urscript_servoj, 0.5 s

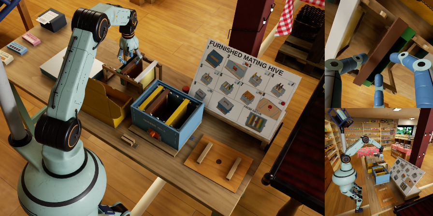R joints -21 42 78 -3 54 -75, 544 216 156, 0 0 -100, -14 99 0, 47, tips 0 -32 147, 28 16 147, -28 16 147. Torso joints 291. Base. Camera -295 -681 1284, 48 40 -78, 64 -77 0
servoj([-0.3724, 0.7244, 1.3644, -0.0579, 0.9415, -1.3071])
rq_move(170)
set_thumb([0.000, -0.032, 0.147])
set_index([0.028, 0.016, 0.147])
set_middle([-0.028, 0.016, 0.147])
set_torso([0.291])
set_base([0.000, 0.000, 0.0000])

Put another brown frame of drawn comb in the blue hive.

servoj([-0.3715, 0.7447, 1.3674, -0.0590, 0.9182, -1.3062])
rq_move(171)
set_index([0.027, 0.015, 0.147])
set_middle([-0.027, 0.016, 0.147])
